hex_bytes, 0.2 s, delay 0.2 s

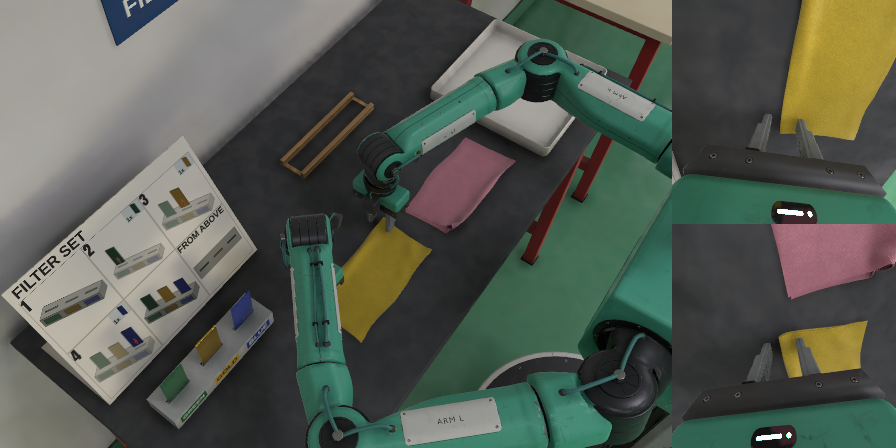R 93 1246 843, 5 100 -3, 79 -6 -61, 36. L -41 1245 665, 4 100 -3, 78 -5 -62, 36. Base. Camera 1267, 0 83 56, 100 0 0

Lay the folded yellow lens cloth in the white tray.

7FD82F817815803801ACB80082F80E813803800AC5800800800
